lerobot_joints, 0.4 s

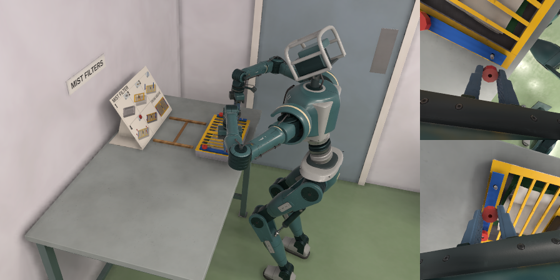R joints 91 21 -85 99 -89 95 -144, 433 -38 99, 1 -1 -100, -66 75 -1, 26. L joints 81 78 -76 137 -87 96 -1, 303 285 84, -1 1 -100, -87 -50 0, 25. Torso joints 358. Base. Camera -371 1617 1171, 41 -71 -57, -86 -52 2
{"right_j1.pos": 91.3, "right_j2.pos": 21.5, "right_j3.pos": -85.5, "right_j4.pos": 98.6, "right_j5.pos": -88.7, "right_j6.pos": 95.0, "right_j7.pos": -144.4, "right_grip.pos": 23, "left_j1.pos": 80.8, "left_j2.pos": 78.3, "left_j3.pos": -75.6, "left_j4.pos": 137.1, "left_j5.pos": -87.2, "left_j6.pos": 95.5, "left_j7.pos": -1.3, "left_grip.pos": 23, "t1.pos": 358.4, "forward.pos": 0.0, "left.pos": 0.0, "turn_left.pos": 0.0}

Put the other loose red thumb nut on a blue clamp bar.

{"right_j1.pos": 90.0, "right_j2.pos": 21.9, "right_j3.pos": -85.7, "right_j4.pos": 104.1, "right_j5.pos": -89.3, "right_j6.pos": 94.4, "right_j7.pos": -157.7, "right_grip.pos": 15, "left_j1.pos": 80.8, "left_j2.pos": 78.3, "left_j3.pos": -75.6, "left_j4.pos": 137.1, "left_j5.pos": -87.2, "left_j6.pos": 95.5, "left_j7.pos": -1.3, "left_grip.pos": 14, "t1.pos": 358.4, "forward.pos": 0.0, "left.pos": 0.0, "turn_left.pos": 0.0}
